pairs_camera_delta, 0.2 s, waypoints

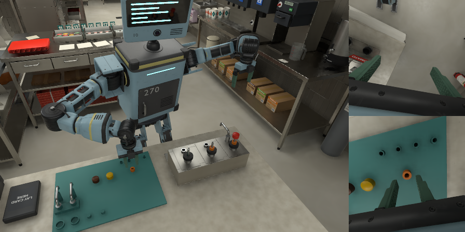R -205 228 1096, -2 80 60, 94 -19 28, 39. L 374 -188 1273, -2 80 60, 84 -31 44, 110. Base. Camera 906, 2 -80 -60

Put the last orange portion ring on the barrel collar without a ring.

R: position x=+0 y=+14 z=+11 rotation rx=-0.1 ry=-0.2 rz=+0.3 grip=-6 | L: position x=+0 y=+0 z=+0 | base forward=+0 left=+0 turn_left=+0.0
